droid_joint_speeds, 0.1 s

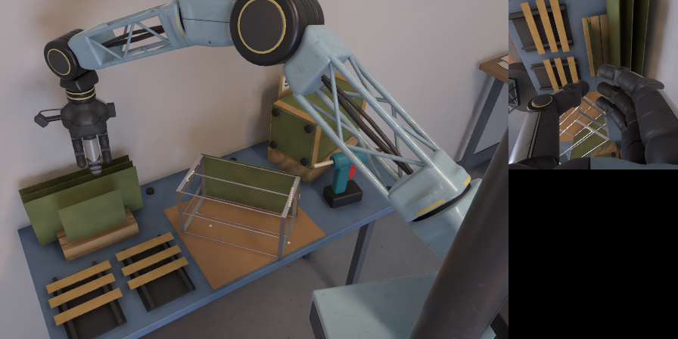R joints -34 56 24 62 -19 65 46, 657 628 268, -2 4 -100, 98 18 -2, 12, tips 0 -18 176, 30 16 178, 0 17 178, -30 16 178. Torso joints 572. Base. Camera -243 426 986, 74 -16 -65, -19 -98 3

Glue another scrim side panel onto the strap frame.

[-0.23, 0.30, -0.08, -0.38, -0.27, -0.10, -0.27, 0.92, 0.000, 0.000, 0.000, 0.000, 0.000, 0.000, 0.000, 0.000, 0.000, 0.000, 0.000, 0.000, 0.002, 0.000, 0.000, 0.00]
